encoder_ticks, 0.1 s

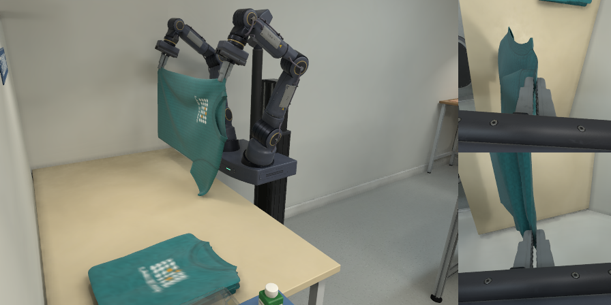R joints -23 -10 -3 72 -28 100 99, 357 -304 502, 41 -2 -91, 91 -4 41, 4. L joints 7 -6 15 66 -19 97 -94, 387 319 501, 41 -2 -91, 91 -4 41, 4. Torso joints 478. Base. Camera 1038 1317 625, -54 -78 -32, -83 56 1
1789,1937,2019,2862,1731,3180,3175,4,2124,1982,2223,2803,1827,3146,976,4,478,0,0,2048

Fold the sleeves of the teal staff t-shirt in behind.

1777,1901,2056,2863,1712,3204,3199,0,2125,1938,2212,2804,1842,3156,957,2,478,0,0,2048
